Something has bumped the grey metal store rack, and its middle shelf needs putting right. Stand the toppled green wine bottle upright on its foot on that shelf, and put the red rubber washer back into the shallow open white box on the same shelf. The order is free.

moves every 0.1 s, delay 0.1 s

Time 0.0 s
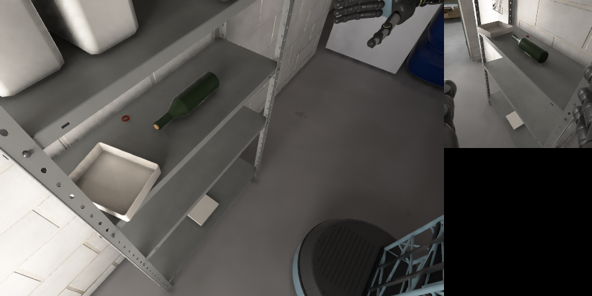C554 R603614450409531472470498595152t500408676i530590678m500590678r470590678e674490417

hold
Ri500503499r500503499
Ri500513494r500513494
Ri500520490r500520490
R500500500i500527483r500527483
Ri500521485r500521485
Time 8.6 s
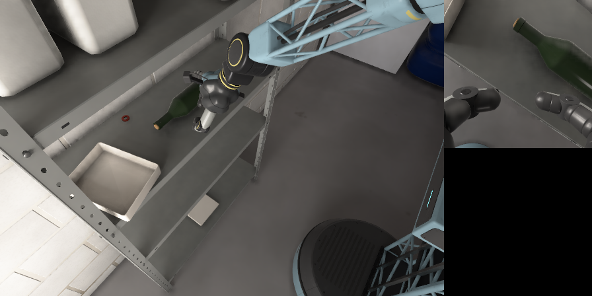C554 R479646386452585521511482598039t500468658i530624657m500530660r470624657e578516309

Re491515474
R500500499e491517473
Re490519473
Re490521472
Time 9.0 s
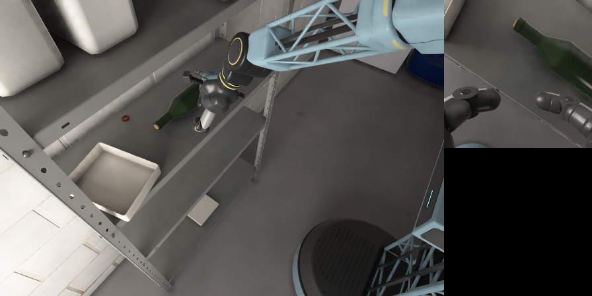C554 R479646386453586521511482598039t500468658i530624657m500530660r470624657e574522298

Re489523472
Re489526472
Re489527473
Re489530473
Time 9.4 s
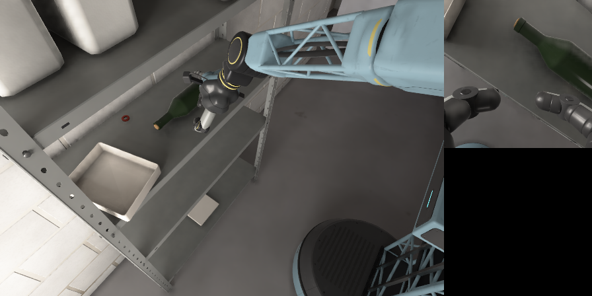C554 R479646386453586521511482598039t500468658i530624657m500530660r470624657e571530289

Re488532474
R500500500e488535475
Re489536476
Re489538478
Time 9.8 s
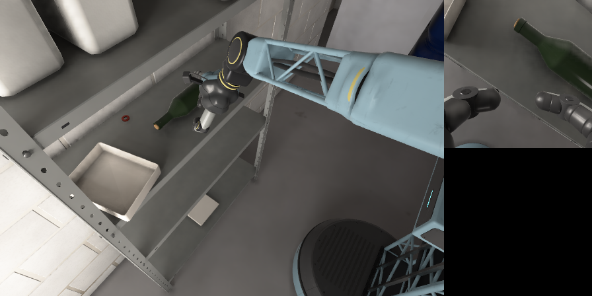C554 R479646386453586521511482598039t500468658i530624657m500530660r470624657e565547276

R500500499e491532483
Re495518491
hold
hold
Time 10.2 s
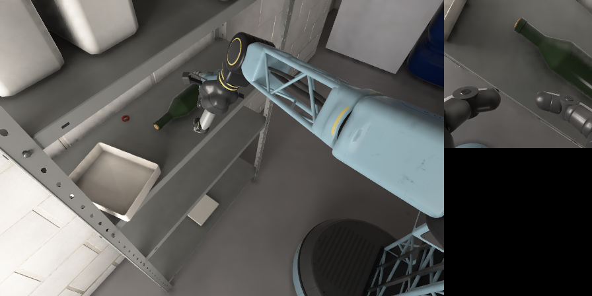C554 R479646385453585521511482598039t500468658i530624657m500530660r470624657e562555271

R490501503500502502500
R479502505500504503500
R468505507500506503500e488518506
R462507509501508504500e486524506
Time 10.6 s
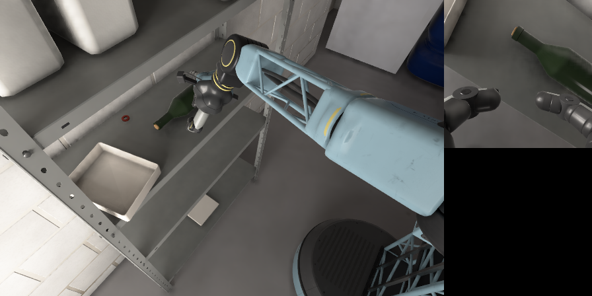C554 R471647388451584524517483597039t500468658i530624657m500530660r470624657e559559273

R456512509503508505500e484530506
R453516510505506506500e484533506
R453520511506504506500e483537508
R453522511506502505500e483538512
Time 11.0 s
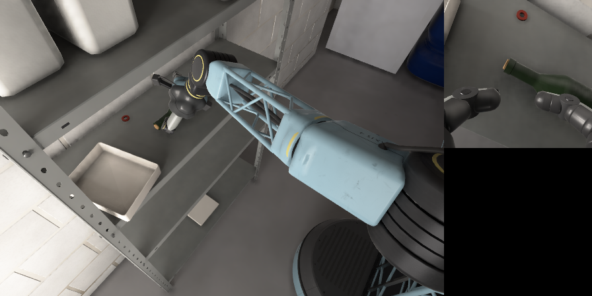C554 R455652392449580532526479594039t500468658i530624657m500530660r470624657e554569276

R453521513505501504500e482536519
R452518515503502503500e481533527
R452515517500505503500e481531533
R453514516496508503500e482531538
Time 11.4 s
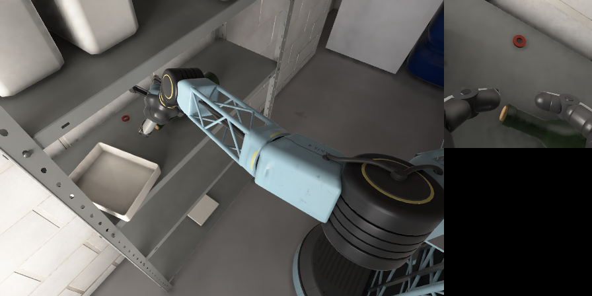C554 R433661399448577538532476592039t500468658i530624657m500530660r470624657e545587288

R457514515493510504500e484530540
R463513513491512505500
R473509511491511503500
R482504510491508501500
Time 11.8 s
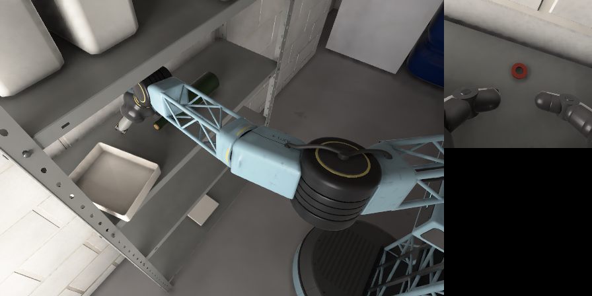C554 R417667404452579538547488587039t500468658i530624657m500530660r470624657e539598305

R489501509492505500500
R493500507493503499500
R496500503
hold
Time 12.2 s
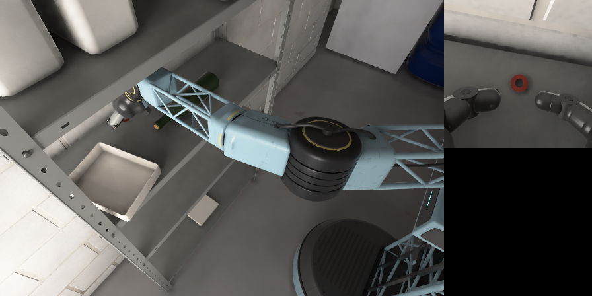C554 R414667407455583533552495585039t500468658i530624657m500530660r470624657e538598315

R500499499500500501500
R500499500
hold
hold
hold
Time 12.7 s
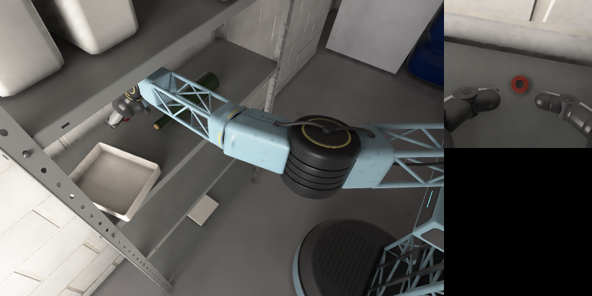C554 R414667407454582533552495585039t500468658i530624657m500530660r470624657e538598315

R496505505498500497500
R492511510497500494500
R493515512496500491500
R495514507495500491500
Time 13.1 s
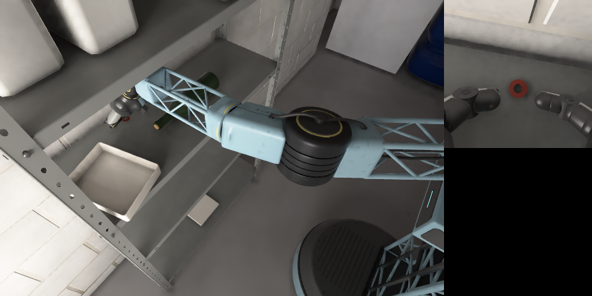C554 R412670410459586531552494585039t500468658i530624657m500530660r470624657e537600322

R497511503495499492500
R500513502495499493500
R501512502497500496500
R501509500
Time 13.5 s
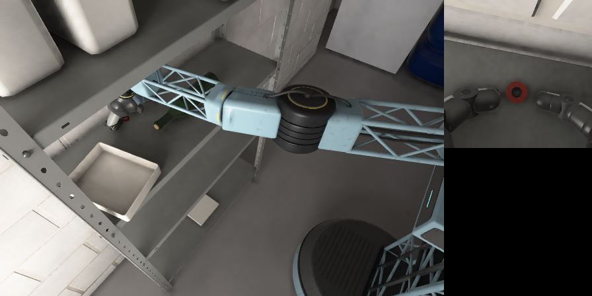C554 R411676411469592525551494585039t500468658i530624657m500530660r470624657e538607347

R500505499
Rt500499501
hold
Rt500498502
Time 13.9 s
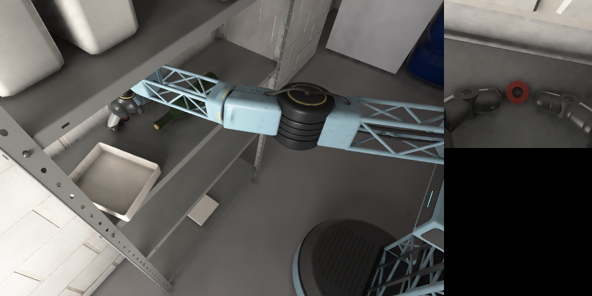C554 R411676410469592524551495586038t500469656i530624657m500530660r470624657e539607347

R500503501500500499500
R500502501t500498503
R499500501
R499501501t500498503
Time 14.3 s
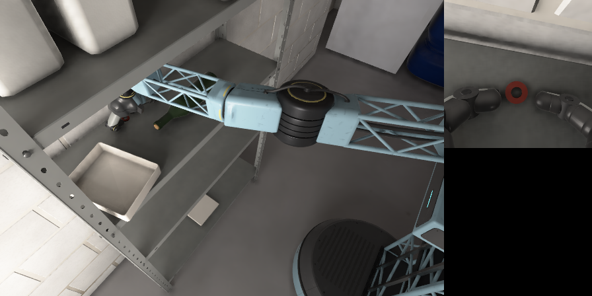C554 R411676411469592524551495586038t500468657i530624657m500530660r470624657e539607350

R499504501t500500501m500499500
R500505501t500504500m500496500
Rt500505500m500495500
Rm500495500
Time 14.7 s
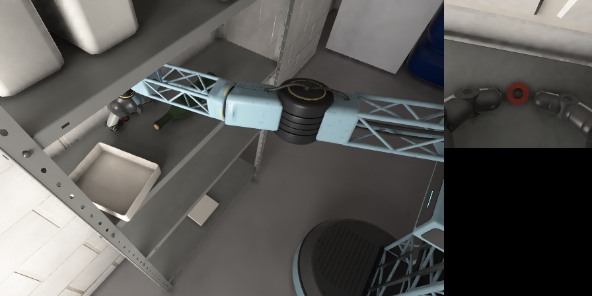C554 R410676410469592524551495586035t500470658i530624657m500528660r470624657e539608352

Rm500495500
R501504503t500502501m500495500
Rt500502501m500495500
Rt500503501m500495500
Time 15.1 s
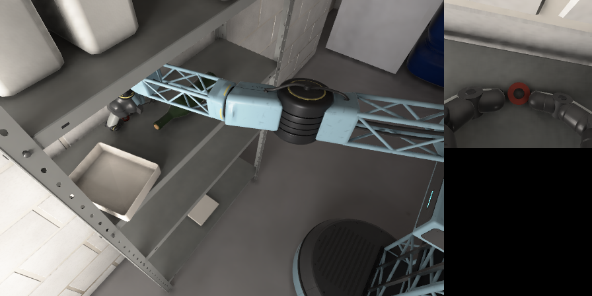C554 R410676410469592524551495586025t500473657i530624657m500522660r470624657e539608352

Rt500503501m500495500
Rt500504500m500495500
Rm500495500
Rt500499500i500500501m500498499r500500501
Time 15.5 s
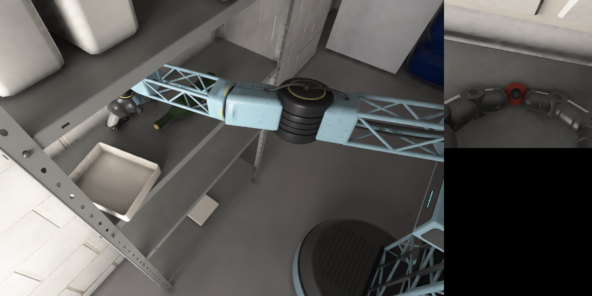C554 R410676410469592524551495586019t500475657i530624657m500518661r470624657e539608352

Rt500502500i500496503m500495497r500496503
Rt500503499i500493506m500492495r500493506
Rt500504499i500493506r500493506
Rt500505499i500492506m500491496r500492506
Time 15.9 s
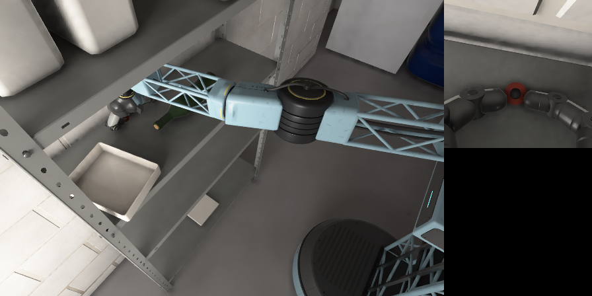C554 R411676411469592524551495586019t500475657i530619662m500517660r470622659e539608352

R500504501i500492506r500492506
Ri500492505r500492506
Ri500492505r500492506
Rt500506498i500492505
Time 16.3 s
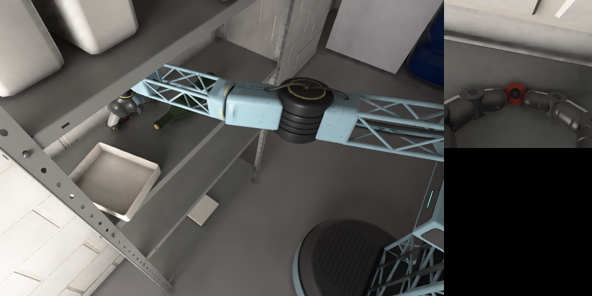C554 R411676411470592525551494586019t500475657i530609668m500517660r470619661e540608353

Ri500492505
Ri500492505r500492506
Ri500491504
R499503500
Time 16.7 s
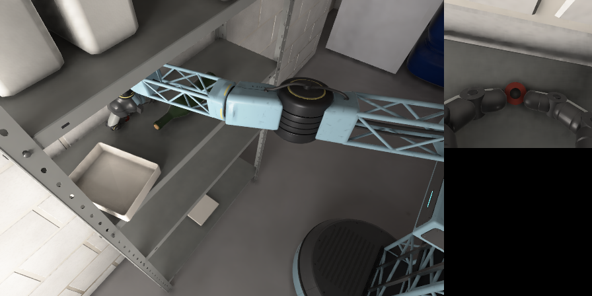C554 R411676411470592525551493586019t500475657i530599674m500517661r470619662e540608353

R499501500500500502500
R498497500500500504500i500498501r500492506
R498492498501499505500
R499489492504497506500r500492505e496490445
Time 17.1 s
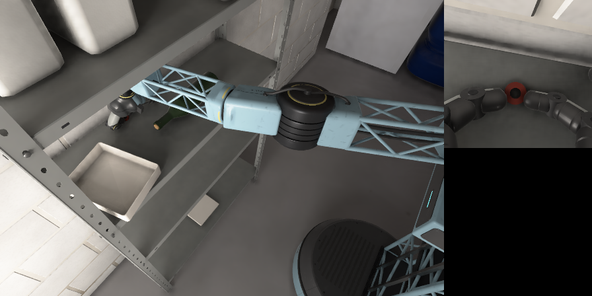C554 R410675411468591526551494586018t500475658i530595676m500517661r470616664e539607347

R501487483506495507500r500492505
R502483471509493507500r500492505e501480426
R505482466512491507500r500492505e505467428
R508480461513489506500r500492505e511464429
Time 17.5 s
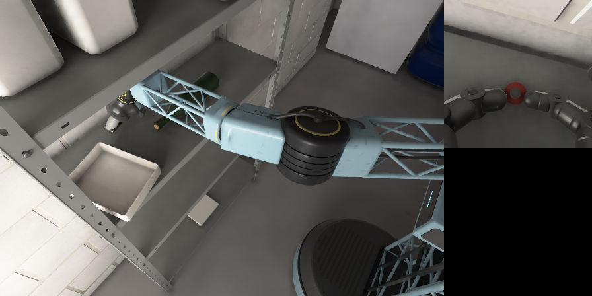C554 R411669401456584532543488590018t500475658i530594676m500517661r470604672e538597316

R511475457514487506500r500492504e516463431
R512474455515486504500
R510480452515484501500
R506490450514480497500r500497501
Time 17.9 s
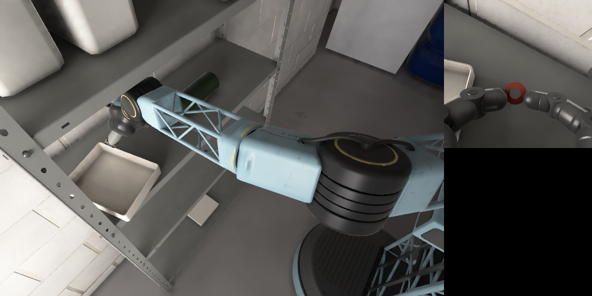C554 R415659383444574537524472593018t500475658i530594676m500517661r470597675e545583291

R503499451513477493500e514484472
R503503456512477491500e510488481
R506502463510478490500e509487487
R507500469509480491500
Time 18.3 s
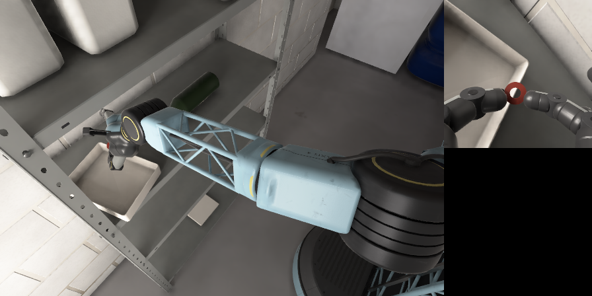C554 R415660365441574532494456590018t500475658i530594676m500517661r470595676e549577283

R507499474508482493500
R505502477507485495500
R503502482505489496500
R502503487503492497500
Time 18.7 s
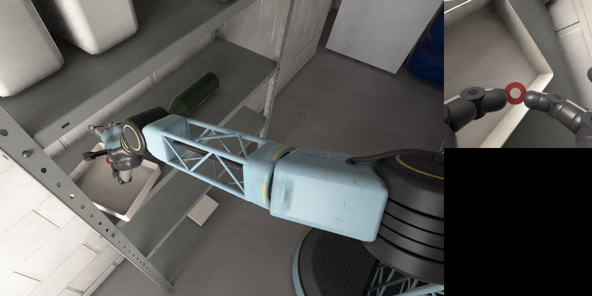C554 R418660355441576526468448579018t500475658i530594676m500517661r470594676e552571279

hold
hold
Rt500505498m500493496
Rt500503499i500501500m500495497r500501500
R500503501500500499500i500506497m500496498r500506498
